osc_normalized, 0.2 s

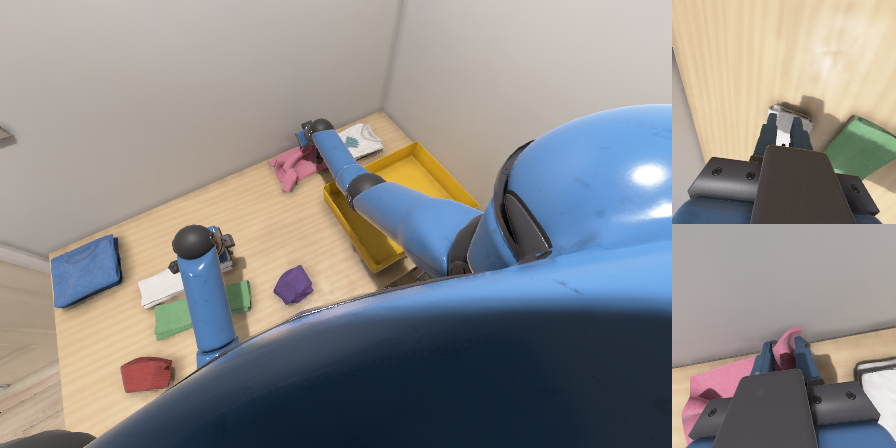R 807 -239 44, 70 4 -72, 6 -100 0, 31. L 469 148 80, 33 0 -94, -94 0 -33, 22. Base. Camera 87 -27 781, 40 -19 -89, -43 -90 0

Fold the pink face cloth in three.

[-0.003, 0.003, -0.002, 0.002, 0.004, 0.000, 0.41, 0.000, 0.000, 0.000, 0.000, 0.000, 0.000, 0.54, 0.000, 0.000, 0.000]
